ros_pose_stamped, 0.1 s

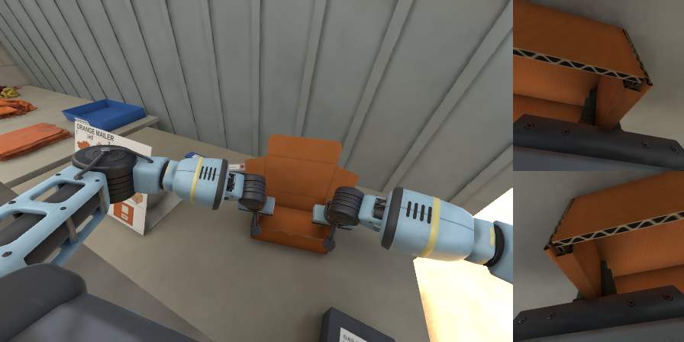R 578 -105 22, 38 1 -93, -6 100 -1, 9. L 563 125 21, 38 3 -92, -6 100 1, 10. Base. Camera 194 24 535, 74 22 -64, 28 -96 0
right_pose: {position: {x: 0.5779, y: -0.1045, z: 0.0222}, orientation: {x: -0.031, y: 0.981, z: 0.001, w: 0.192}}
right_gripper: {position: 0.0089}
left_pose: {position: {x: 0.5633, y: 0.1248, z: 0.0210}, orientation: {x: -0.028, y: 0.980, z: 0.008, w: 0.194}}
left_gripper: {position: 0.0097}
base: {forward: 0.0000, left: 0.0000, turn_left: 0.000}

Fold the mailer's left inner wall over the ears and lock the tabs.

right_pose: {position: {x: 0.5792, y: -0.1020, z: 0.0191}, orientation: {x: -0.036, y: 0.979, z: 0.003, w: 0.200}}
right_gripper: {position: 0.0000}
left_pose: {position: {x: 0.5644, y: 0.1251, z: -0.0005}, orientation: {x: -0.024, y: 0.979, z: 0.006, w: 0.202}}
left_gripper: {position: 0.0079}
base: {forward: 0.0001, left: -0.0001, turn_left: 0.000}
